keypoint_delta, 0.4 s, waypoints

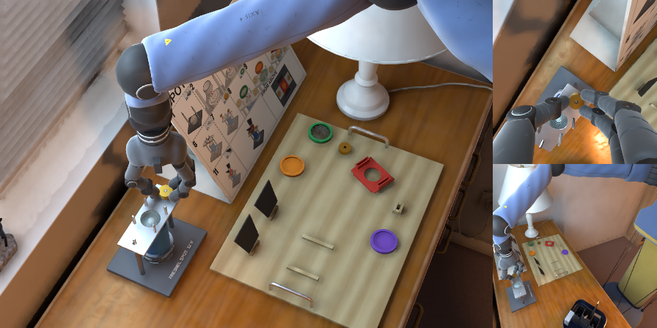R -182 1304 878, 0 100 -1, 99 0 12, 17, tips 0 -21 176, 15 19 177, -15 18 177. Base. Camera 2222, -1 81 58, 100 1 0

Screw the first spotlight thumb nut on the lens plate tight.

R501499501514500511484500491t500522491i500485495m500487495 B500500499
